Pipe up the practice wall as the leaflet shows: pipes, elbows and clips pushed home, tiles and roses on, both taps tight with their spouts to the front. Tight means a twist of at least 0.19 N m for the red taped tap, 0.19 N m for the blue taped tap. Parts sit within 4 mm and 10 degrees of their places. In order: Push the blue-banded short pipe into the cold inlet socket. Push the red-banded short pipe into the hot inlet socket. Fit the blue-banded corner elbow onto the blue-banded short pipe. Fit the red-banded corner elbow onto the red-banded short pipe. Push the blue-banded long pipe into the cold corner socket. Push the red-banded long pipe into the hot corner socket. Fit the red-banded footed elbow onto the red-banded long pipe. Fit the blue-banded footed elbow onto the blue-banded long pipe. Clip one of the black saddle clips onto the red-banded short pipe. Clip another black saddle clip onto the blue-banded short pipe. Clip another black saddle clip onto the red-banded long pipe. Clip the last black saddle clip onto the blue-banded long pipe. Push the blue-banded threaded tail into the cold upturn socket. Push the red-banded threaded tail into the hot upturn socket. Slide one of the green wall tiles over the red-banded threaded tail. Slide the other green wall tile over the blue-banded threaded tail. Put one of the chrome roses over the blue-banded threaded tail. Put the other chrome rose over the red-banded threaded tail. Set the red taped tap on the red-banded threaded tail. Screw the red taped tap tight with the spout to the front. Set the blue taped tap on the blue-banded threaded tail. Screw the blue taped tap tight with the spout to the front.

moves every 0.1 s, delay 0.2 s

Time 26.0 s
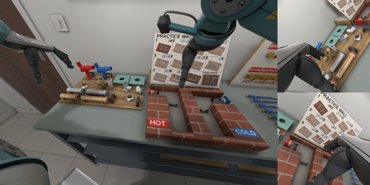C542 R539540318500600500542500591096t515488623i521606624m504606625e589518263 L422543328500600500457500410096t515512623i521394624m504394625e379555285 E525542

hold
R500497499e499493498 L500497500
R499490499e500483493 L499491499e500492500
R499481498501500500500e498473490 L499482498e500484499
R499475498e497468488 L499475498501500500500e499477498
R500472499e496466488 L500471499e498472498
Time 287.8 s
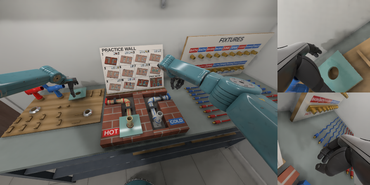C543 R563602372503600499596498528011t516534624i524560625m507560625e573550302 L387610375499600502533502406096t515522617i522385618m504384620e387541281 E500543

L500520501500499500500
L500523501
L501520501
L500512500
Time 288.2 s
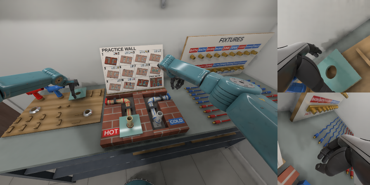C543 R563602372503600499596498528011t516534624i524560625m507560625e573550302 L386614375499600502534502406096t515522617i522385618m504384620e388543282 E500543

L500504500
hold
Lt500498502i500502502m500502502
Lt500495503i500504503m500504503
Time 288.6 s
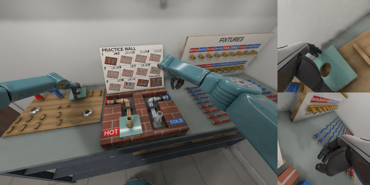C543 R563602372503600499596498528011t516534624i524560625m507560625e573550302 L387619375499600502534502406096t515522617i522385618m504384620e389546283 E500543

Li500505503m500505503
Lt500495502i500507504m500506503
Lt500495503i500506503m500505503
Li500507503m500505502
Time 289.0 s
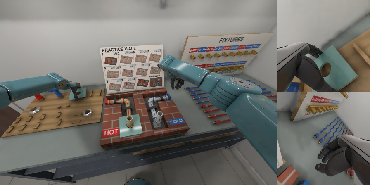C543 R563602372503600499596498528011t516534624i524560625m507560625e573550302 L387619375499600502534502406096t515518620i522389621m504389623e389546283 E500543

Lt500498501i500502501m500505501
Lt500495502i500503501m500501500
Lt500491503i499506502m500501500
Lt500487504i499508503m500503501
Lt501486504i499508503m500504501
Li500509503
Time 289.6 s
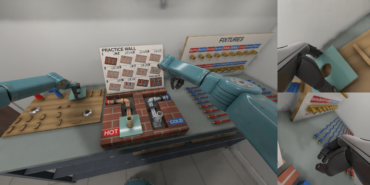C543 R563602372503600499596498528011t516534624i524560625m507560625e573550302 L387619375499600502534502406096t515516622i521391623m504392625e389546283 E500543

hold
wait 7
L500498500
L500494500
L500488501
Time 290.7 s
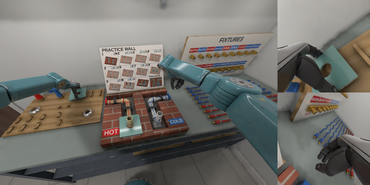C543 R563602372503600499596498528011t516534624i524560625m507560625e573550302 L387619375499600502534502406096t515515622i521391623m504392625e389546283 E500543

L500484501500500500500t499488503
L500480500e497489498
L500479500e497487498
L500486500
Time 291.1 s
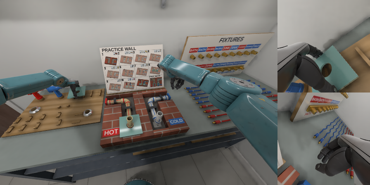C543 R563602372503600499596498528011t516534624i524560625m507560625e573550302 L387614375499600502534502406096t515515622i522392623m504392625e388544282 E500543

L500495499
hold
hold
L506486500
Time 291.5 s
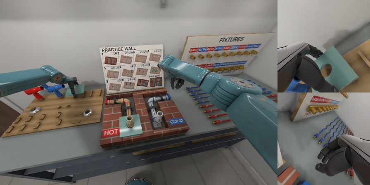C543 R563602372503600499596498528011t516534624i524560625m507560625e573550302 L387609375499600502534502406096t515514622i522392623m504392625e387540281 E500543

L511473499
L511463498
L510462496
L520471491e496483494
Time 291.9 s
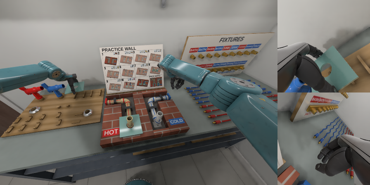C543 R563602372503600499596498528011t516534624i524560625m507560625e573550302 L389602374499600502534502406096t515514622i522392623m504392625e386538281 E500543

L532484486500501500500e496487494
L541493482500502500500e497490495
L546498480499502499500
L547499480500502499500
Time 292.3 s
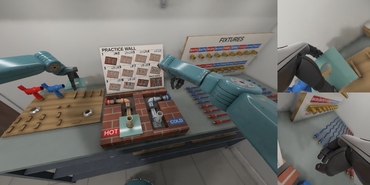C543 R563602372503600499596498528011t516534624i524560625m507560625e573550302 L400591370499600502534503406096t514514622i522392623m504392625e384531278 E500543

L548499480
L548498480500502499500
L548499479499502499500t501489503m500505501e510492509
L547499479
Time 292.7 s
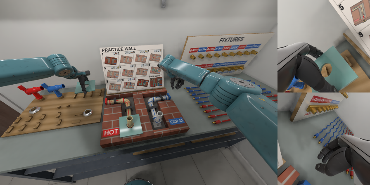C543 R563602372503600499596498528011t516534624i524560625m507560625e573550302 L420591361500600503531503405096t514514622i522392623m504392625e385529278 E500543

L547499479499502500500
L547499480500502499500
L547499480500502499500
L547499479e523495517
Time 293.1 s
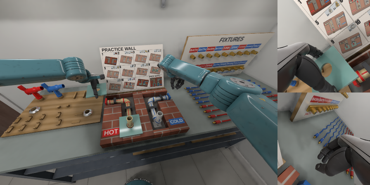C543 R563602372503600499596498528011t516534624i524560625m507560625e573550302 L440591352500600502529502404096t515514622i522392623m504393625e389527282 E500543

L547499479500502500500e528492518
L548499480500502500500
L547499480499502499500
L547499479499502499500
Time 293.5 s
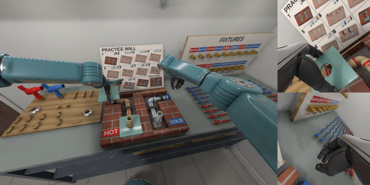C543 R563602372503600499596498528011t516534624i524560625m507560625e573550302 L460590344501600503527503404096t515514622i522392623m504393625e399525289 E500543

L547499479500502499500e537495515
L548499479500502499500
L547500479500502500500
L547501480500502500500
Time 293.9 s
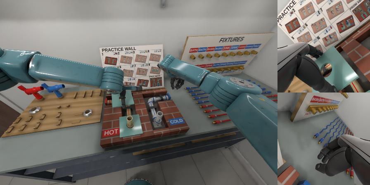C543 R563602372503600499596498528011t516534624i524560625m507560625e573551302 L480590335502600503524502403096t515514622i522392623m504393625e413524297 E500543

L547501480e546501508
L547501479500502499500e545501505
L548501479e547502502
L547501480500502499500e546507500
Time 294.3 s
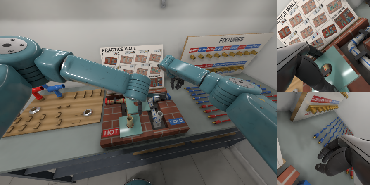C543 R563602372503600499596498528011t516534624i524560625m507560625e573550302 L501591326502600503522502402096t515514622i522392623m504393625e432524301 E500543

L546501480e543517499
L539501483500502499500e534527499
L530501487e527526498
L516501493t499489503e513517499
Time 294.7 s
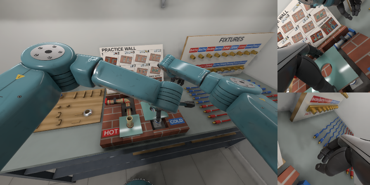C543 R563602372503600499596498528011t516534624i524560625m507560625e573550302 L520591318503600502520502402096t515514622i522392623m504393625e451528301 E500543

hold
L500499500
hold
hold
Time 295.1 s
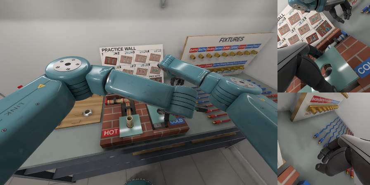C543 R563602372503600499596498528011t516534624i524560625m507560625e573550302 L527591315503600502519502402096t515515622i522392623m504393625e458535301 E500543

hold
L499505500501500499500
L499510499502500498500e497514501
L499512499502500498500e497518501
L500512500e497516501
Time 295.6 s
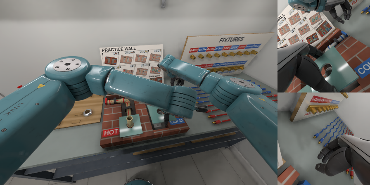C543 R563602372503600499596498528011t516534624i524560625m507560625e573550302 L526592315504600503519502402096t515515622i522392623m504393625e458535301 E500543

L500513500e499515500
L500514500e500517499
L500518500e499521499
L500522500e499526498
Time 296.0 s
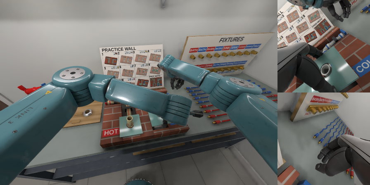C543 R563602372503600499596498528011t516534624i524560625m507560625e573550302 L526598315506600505519504402096t514515622i522392623m504393625e457543301 E500543

L500521500499500500500e498524497
L500516500498500499500e497518497
L500512500497500499500e497515498
L500510501497500499500e497513498
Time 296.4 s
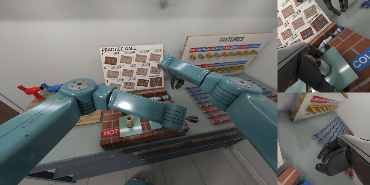C543 R563602372503600499596498528011t516534624i524560625m507560625e573550302 L526606315505600504518503402096t514515622i522392623m504393625e456552300 E500543

L500506501498500500500e497507499
L499502500499500500500e499503499
hold
hold
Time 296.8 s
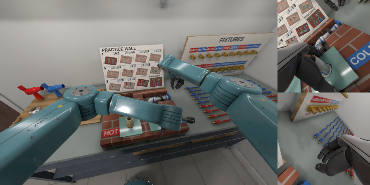C543 R563602372503600499596498528011t516534624i524560625m507560625e573550302 L526611315507600500518499402096t514515622i522392623m504393625e455558300 E500543

hold
Lt500494501i500504501m500502500
L500499500t500499500i500501500m500500501
Lt500501499i500499499m500499499
Lt500502499i500498499m500498499
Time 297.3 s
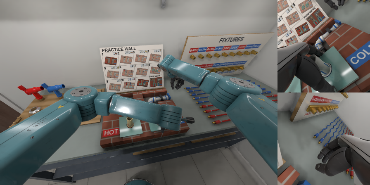C543 R563602372503600499596498528011t516534624i524560625m507560625e573550302 L526611315507600500518499402096t514515622i522392623m504393625e455558300 E500543

Lt500503499i500498499m500498498
Lt500503498i500497498m500497498
Lt500504497i500496497m500495496
Lm500496498
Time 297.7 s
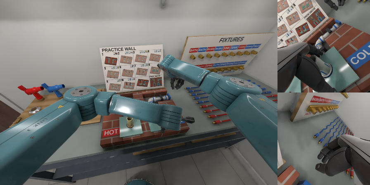C543 R563602372503600499596498528011t516534624i524560625m507560625e573550302 L526611315507600500518499402096t515517621i522390622m504390624e455558300 E500543

Lt501501499
Lm500499500
hold
hold
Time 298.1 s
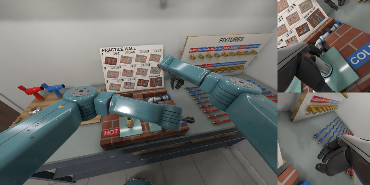C543 R563602372503600499596498528011t516534624i524560625m507560625e573550302 L526611315507600500518499402096t516520618i522386619m504385621e455558300 E500543

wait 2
L500493500
L500480500
L500471500
L500472500
L500480500
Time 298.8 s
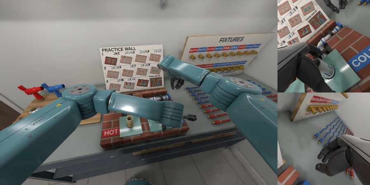C543 R563602372503600499596498528011t516534624i524560625m507560625e573550302 L526605315507600500518499402096t516520618i522386619m504385621e455556300 E500543

L500491500
hold
hold
hold
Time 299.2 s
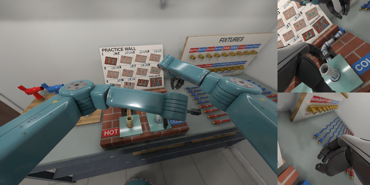C543 R563602372503600499596498528011t516534624i524560625m507560625e573550302 L526598315507600500518499402096t516520618i522386619m504385621e455553301 E500543

Lt500499501i500501501m500501500
Lt500497503i501503503m501503501
Lt500494504i501508505m502505503
Lt500493504i502508504m502507504
Li501505502
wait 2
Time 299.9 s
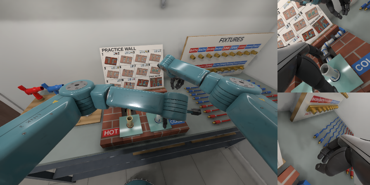C543 R563602372503600499596498528011t516534624i524560625m507560625e573550302 L526598315507600500518499402096t515515622i523393624m506390624e455553301 E500543

hold
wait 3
L484495503500503500500t500493501i500506501m500502500e481483506
L467491506500506501500t500488501i500512501m500508500e463478508
L451487509500509501500t499485501i500515501m500512500e444481506
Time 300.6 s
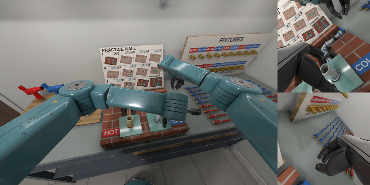C543 R563602372503600499596498528011t516534624i524560625m507560625e573550302 L526598315507600500518499402096t516512623i524394624m506394625e455553301 E500543

L442486510500511501500t499488500i500512500m500512500e432486500
L438486511500512501500t500494500i500505500m500511500e426488493
L438489511499512501500t500497500i500502500m501505500e426491484
L437498512500511501500t500498500m501500500e427503475
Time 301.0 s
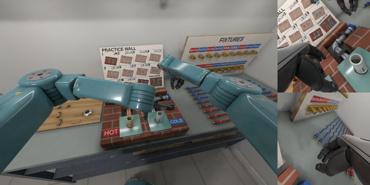C543 R563602372503600499596498528011t516534624i524560625m507560625e573550302 L504593319505600500504500400071t515495624i523412625m506407625e433544303 E500543

L437508512500511501500t500499500m500502500
L438515511500511501500
L438518511500511501500
L438519511500511502500
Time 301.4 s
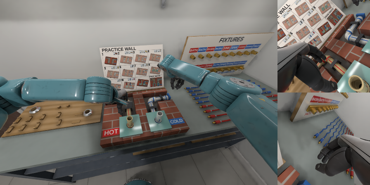C543 R563602372503600499596498528011t516534624i524560625m507560625e573550302 L477593324504600499487499401067t515494624i523412625m506411625e402545293 E500543

L438519511501511502500e457499452
L439520512501512501500e466498454
L439519512500512501500e473497458
L439519511500511501500e480497464
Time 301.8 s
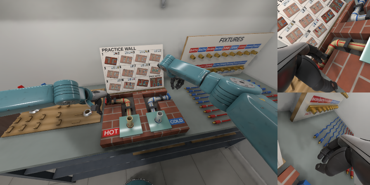C543 R563602372503600499596498528011t516534624i524560625m507560625e573550302 L451601328502600499470500404067t515494624i523412625m506412625e380546273 E500543

L442518510501510501500
L453514508501508501500
L467510506501506501500
L483506503500504501500
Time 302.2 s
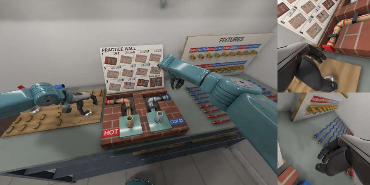C543 R563602372503600499596498528011t516534624i524560625m507560625e573550302 L426609333501600499456500410067t515494624i523412625m506412625e371545257 E500543

hold
L500500501500500500500
hold
L500501500
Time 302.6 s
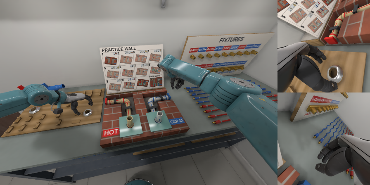C543 R563602372503600499596498528011t516534624i524560625m507560625e573550302 L420611334501600500452500412067t515494624i523412625m506412625e370545254 E500543

L500508500
L501515500
L501518500
L500516500
L500514500
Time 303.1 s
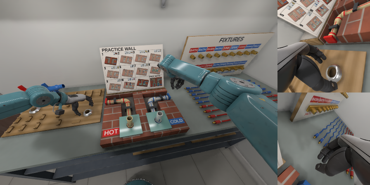C543 R563602372503600499596498528011t516534624i524560625m507560625e573550302 L420614334501600500452500412067t515494624i523412625m506412625e370546255 E500543

L500513500
L501508500
hold
L500501500
